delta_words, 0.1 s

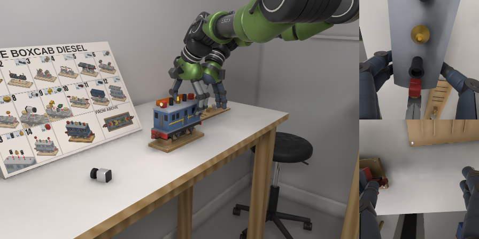R 101 290 993, -1 100 -1, 63 1 78, 126, tips 0 -75 146, 12 74 147, -12 74 147. L 29 264 905, 3 100 -2, -78 3 63, 51, tips 0 32 145, 12 -37 147, -12 -37 147. Base. Camera 351, 1 31 95, 100 -2 0

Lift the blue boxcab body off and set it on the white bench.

R down 2 near 1 tipaway 0t500498500 L up 2 tipaway 0 close 17t500461482i500535489m500535489 B500500500
